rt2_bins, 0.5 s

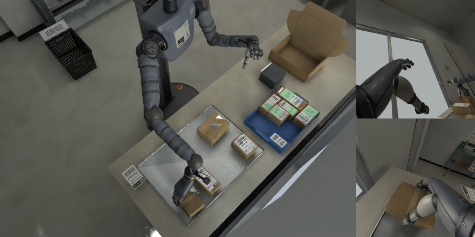R 617 -658 89, 33 -12 -94, -27 -96 3, 93, tips 16 -10 124, 20 98 125, 4 98 125, -13 97 122, -28 100 105. L 497 70 316, 29 -93 -24, -27 16 -95, 96, tips 15 21 118, 21 -114 119, 4 -115 121, -13 -116 117, -28 -112 96. Base. Camera 782 -869 1426, -31 36 -88, 81 59 -4

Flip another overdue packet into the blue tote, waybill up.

0 131 171 182 158 122 132 49 127 128 128 129 128 128 128 128 128 128 128 128 128 128 128 128 128 128 128 128 128 0 128 128 128 128 128 128 128 128 128 128 128 128 128 128 128 128 128 128
